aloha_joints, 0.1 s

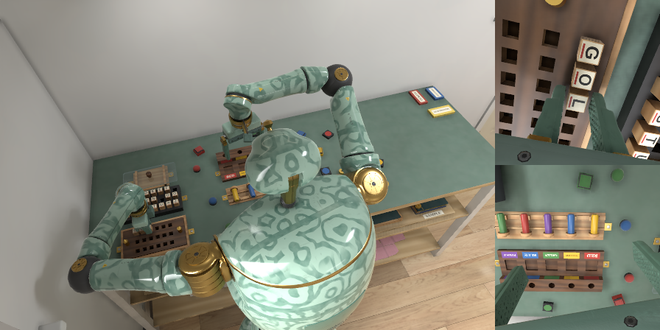R joints 132 19 -96 102 -93 107 -133, 410 -37 319, 0 0 -100, 0 100 0, 110. L joints 81 64 -86 103 108 -96 -35, 474 354 47, 1 1 -100, 97 -24 0, 26. Torso joints 281. Base. Camera -276 251 1140, 58 -25 -77, -46 -88 -6
[1.422, 1.121, -1.496, 1.797, 1.881, -1.671, -0.618, 0.24, 2.308, 0.337, -1.681, 1.785, -1.629, 1.875, -2.330, 1.00, 0.281, 0.000, 0.000, 0.000]

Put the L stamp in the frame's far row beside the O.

[1.424, 1.122, -1.496, 1.799, 1.883, -1.673, -0.617, 0.30, 2.308, 0.337, -1.681, 1.785, -1.629, 1.875, -2.330, 1.00, 0.281, 0.000, 0.000, 0.000]
